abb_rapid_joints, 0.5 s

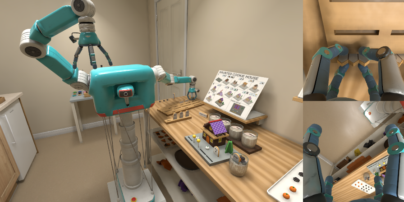R joints 131 62 -81 88 -48 110 151, 371 -195 531, 0 0 -100, 0 100 0, 126, tips 0 -73 123, 72 0 123, 0 72 123, -72 0 123. L joints -51 44 68 52 -116 86 -127, -215 779 33, 0 0 -100, 79 -61 0, 29, tips 0 21 123, 21 0 123, 0 -21 123, -21 0 123. Torso joints 468. Base. Camera 1098 -236 598, -87 36 -33, 40 92 -5
T_ROB_R: MoveAbsJ [130.7,61.7,-81.3,87.9,-47.9,110.4,151.0], vmax, fine, tool0;
T_ROB_R: g_MoveTo 126.1;
T_ROB_R: Set_thumb [0.0,-72.6,123.2];
T_ROB_R: Set_index [72.4,0.0,123.3];
T_ROB_R: Set_middle [0.0,72.4,123.3];
T_ROB_R: Set_ring [-72.4,0.0,123.3];
T_ROB_L: MoveAbsJ [-51.1,44.4,68.5,52.0,-116.1,86.1,-126.6], vmax, fine, tool0;
T_ROB_L: g_MoveTo 29.1;
T_ROB_L: Set_thumb [0.0,21.3,122.9];
T_ROB_L: Set_index [21.2,0.0,123.0];
T_ROB_L: Set_middle [0.0,-21.2,122.8];
T_ROB_L: Set_ring [-21.1,0.0,122.8];
Set_torso [467.6];
Set_base [0.0,0.0,0.0];

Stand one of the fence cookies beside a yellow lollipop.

T_ROB_R: Set_thumb [0.0,-72.5,123.2];
T_ROB_R: Set_middle [0.0,72.3,123.3];
T_ROB_R: Set_ring [-72.3,0.0,123.3];
T_ROB_L: g_MoveTo 13.7;
T_ROB_L: Set_thumb [0.0,13.1,122.9];
T_ROB_L: Set_index [11.6,0.0,123.2];
T_ROB_L: Set_middle [0.0,-13.0,122.9];
T_ROB_L: Set_ring [-13.4,0.0,122.9];
Set_base [-0.2,0.0,0.0];
